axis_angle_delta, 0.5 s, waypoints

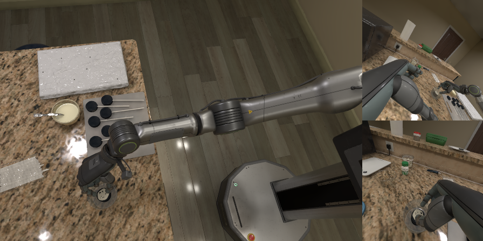R 901 -180 992, -2 38 -93, 100 5 0, 14, tips 18 33 148, 18 78 149, 8 52 89, -12 48 79, -26 47 71. L 684 161 1165, 20 -91 -36, -98 -21 -2, 114, tips 18 13 147, 25 -124 148, 5 -124 149, -15 -125 145, -33 -123 122. Camera 760 -50 1855, -19 -35 -92, -97 21 11

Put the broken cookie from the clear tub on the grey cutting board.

right position: 0.1 0.1 -2.7; rotation: 0.16 -0.89 -0.42 0.1; gripper: 1.4; thumb: 0.0 0.0 0.0; index: 0.0 0.0 0.0; middle: 0.0 -0.1 0.0; ring: 0.0 0.1 0.0; little: 0.0 0.0 0.0
left position: 0.0 0.0 0.0
